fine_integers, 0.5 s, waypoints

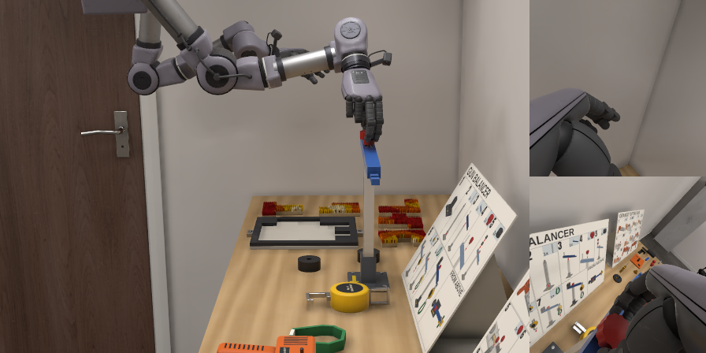R 571 -290 342, -1 1 -100, 21 -98 -1, 36, tips 17 21 124, 23 72 125, 5 71 125, -12 43 56, -28 40 51. L 464 261 414, 81 -13 -58, -31 -92 -22, 96, tips 15 12 123, 26 -105 124, 5 -106 125, -16 -106 122, -40 -102 103. Base. Camera 479 -2003 650, -8 97 -23, 100 7 -3
57077,-28967,34227,-31129,-3286,134,3569,1673,2094,12434,2275,7214,12520,500,7112,12534,-1181,4333,5587,-2773,4006,5079,46438,26090,41376,-26825,5945,-14199,9600,1502,1200,12308,2592,-10543,12443,500,-10619,12530,-1612,-10641,12165,-3973,-10203,10318,0,0,0

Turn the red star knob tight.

57087,-28910,34285,-25059,-18889,-18,4570,1491,1675,12440,2311,7697,12524,500,7746,12540,-1171,4011,6407,-2706,3787,5749,46462,26073,41396,-26815,5936,-14209,9600,1500,1196,12309,2592,-10540,12445,500,-10616,12531,-1612,-10641,12165,-3972,-10203,10318,-1,3,0
